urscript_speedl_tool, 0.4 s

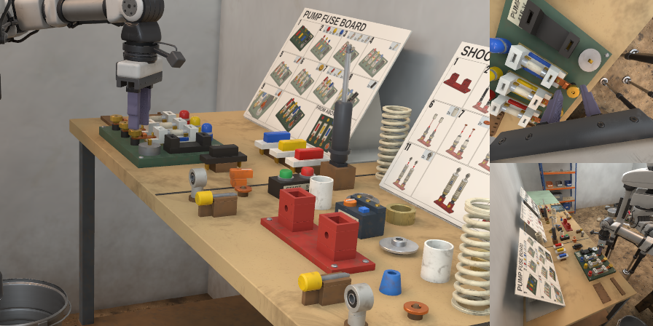R -187 372 1558, -1 100 0, -30 -1 -95, 34. Base. Camera 1208, 2 28 96, 100 -6 0

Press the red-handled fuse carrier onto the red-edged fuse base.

speedl(in_tool([0.211, -0.019, -0.035, 0.02, 0.00, -0.49]), a=5)
rq_move(183)
set_base([0.000, 0.000, 0.000])
